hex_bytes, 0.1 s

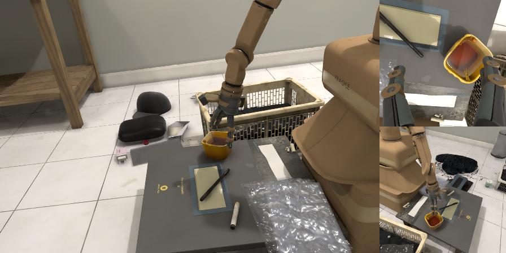R 42 456 810, -27 96 1, -26 -9 96, 106, tips 0 -63 122, 10 63 123, -10 63 123. Camera 708, -5 46 88, 99 12 0

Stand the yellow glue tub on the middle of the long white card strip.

7E68637FA7B280E94C000800800800800800800800800800
